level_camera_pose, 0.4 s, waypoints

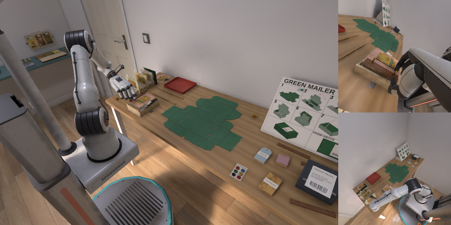R -325 679 1066, 19 98 -12, 69 -21 -69, 13, tips 24 42 155, 25 90 157, 9 63 95, -14 60 83, -31 58 76. Base. Camera 749, -6 60 80, 99 10 0
R419670517519598488569479431013t500500500i500500500m500500500r500500500l500500500 B500500500

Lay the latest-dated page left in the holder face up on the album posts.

R419669517519598488569479431014t501500500i500501500m500499510r500498508l501499506
